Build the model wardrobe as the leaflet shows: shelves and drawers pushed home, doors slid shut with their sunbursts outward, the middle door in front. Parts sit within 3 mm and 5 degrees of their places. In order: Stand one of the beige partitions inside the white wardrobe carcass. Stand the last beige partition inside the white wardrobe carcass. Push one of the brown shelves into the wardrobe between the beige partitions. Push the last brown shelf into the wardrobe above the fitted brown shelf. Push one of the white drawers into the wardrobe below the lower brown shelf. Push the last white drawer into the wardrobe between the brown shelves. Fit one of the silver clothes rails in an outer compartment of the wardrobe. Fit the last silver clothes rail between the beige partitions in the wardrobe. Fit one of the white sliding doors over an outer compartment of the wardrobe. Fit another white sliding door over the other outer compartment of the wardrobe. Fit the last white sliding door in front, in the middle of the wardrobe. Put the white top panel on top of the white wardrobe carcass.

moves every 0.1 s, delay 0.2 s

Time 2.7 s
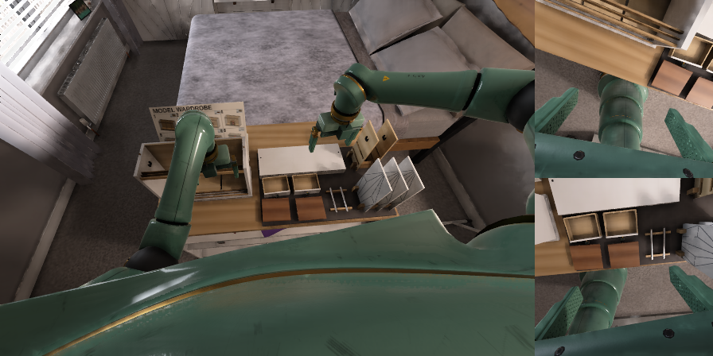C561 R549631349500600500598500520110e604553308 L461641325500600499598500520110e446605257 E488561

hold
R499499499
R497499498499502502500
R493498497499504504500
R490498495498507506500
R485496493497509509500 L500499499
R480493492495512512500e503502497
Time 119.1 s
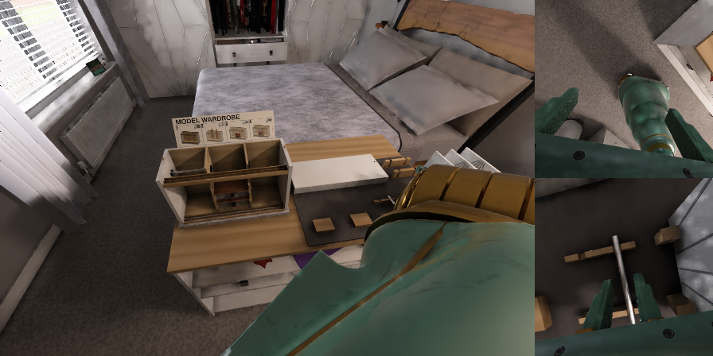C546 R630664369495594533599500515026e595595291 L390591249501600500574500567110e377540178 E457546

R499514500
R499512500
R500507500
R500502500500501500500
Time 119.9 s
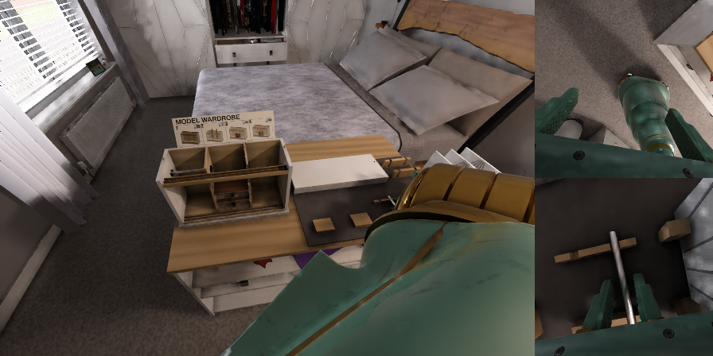C546 R630670368496594533599500515024e593596294 L390591249501600500574500567110e377540178 E457546

hold
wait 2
R500491500
R498481501
R494474504
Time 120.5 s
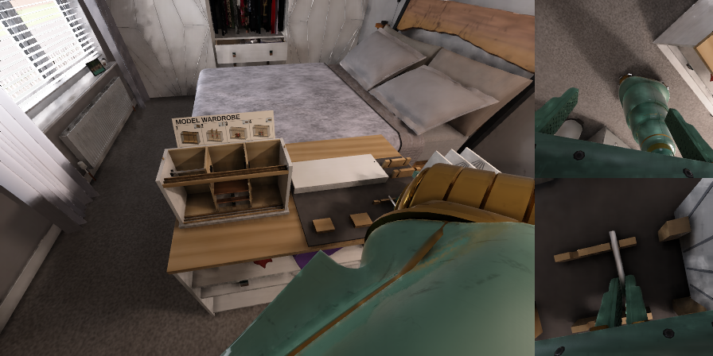C546 R630670368495594533599500515007e593596294 L390591249501600500574500567110e377540178 E457546

R488471507
R480470508500498501500
R473469508500496501500e499503494
R464468506500493501500
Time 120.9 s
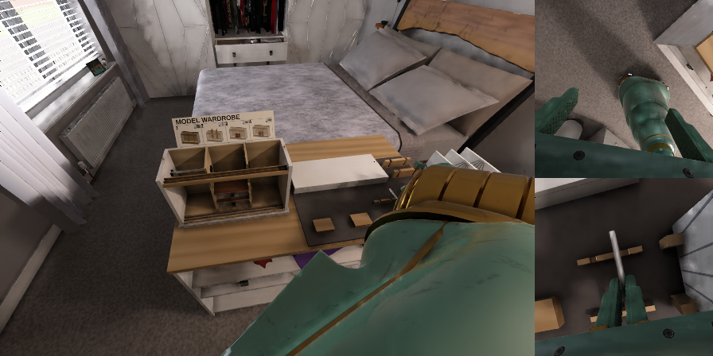C546 R627659370496594533599499515007e595596290 L390591249501600499574500567110e376540178 E457546

R457468505500491501500
R455469503499490500500
R454469503499489501500
R454469503500489501500
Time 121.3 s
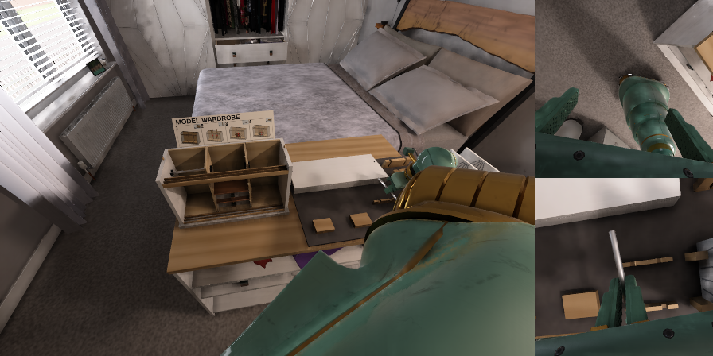C546 R611645373493594532597499525007e595597286 L390592249501600499574500567110e377540178 E457546

R454469503500489501500
R454469503499490501500
R454469503499490501500e505491514
R453469504500489501500e504489517
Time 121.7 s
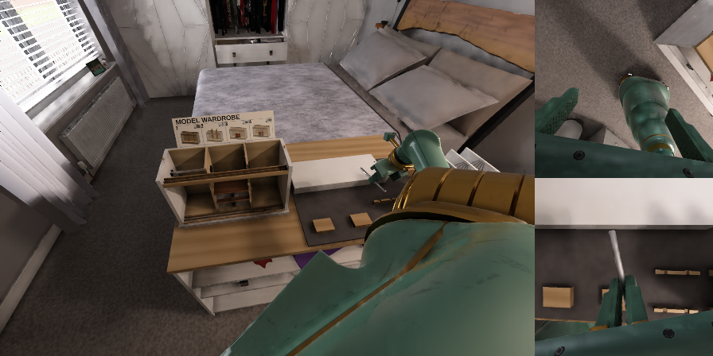C546 R592632374488594531592499539007e596596286 L390592249501600499574500567110e377540178 E457546

R452470504500489501500e505486520
R451472503500489501500e505484524
R451474503499488501500e503484527
R449476504500488501500
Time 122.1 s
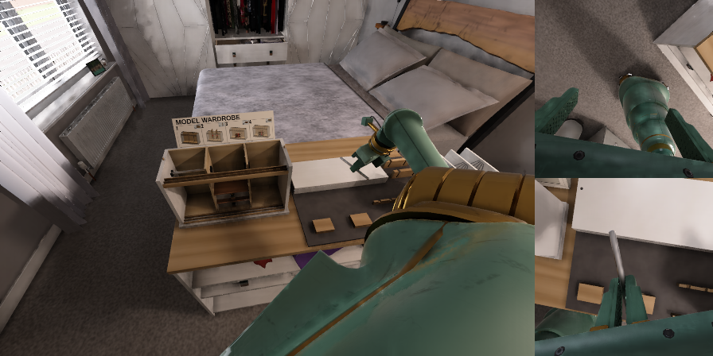C546 R572620376484594528585499552007e599591292 L390592249501600499574500567110e376540178 E457546

R448479504500488501500
R447481503500488501500
R446483503500488501500
R445487504500488501500e486480535
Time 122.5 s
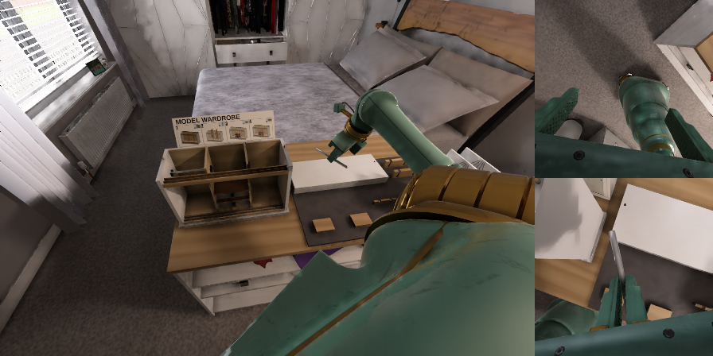C546 R550610377479595525575499566007e599583304 L390591249500600499574500567110e377540178 E457546

R444489504500487501500e481481536
R445492504500487501500e477485534
R446495504500488501500e470494531
R445496504500488502500e461506526
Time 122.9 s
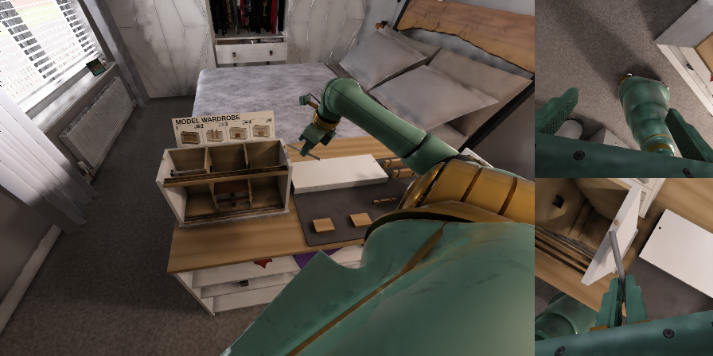C546 R527605379475595520562499579007e594574319 L390592249500600499574500567110e377540178 E457546

R444498504500488502500e454514522
R443499504501487501500e449516519
R443499504501487501500e447513516
R443499503501488501500e445510513
